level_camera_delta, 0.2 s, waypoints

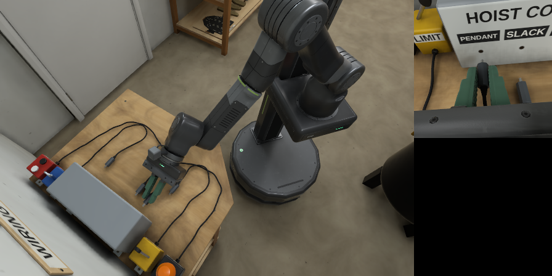R -173 679 190, -48 53 -69, -82 0 57, 14. Base. Camera 733, -1 87 49, 100 1 0

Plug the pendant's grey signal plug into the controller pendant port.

R499501496500500500486 B500500500
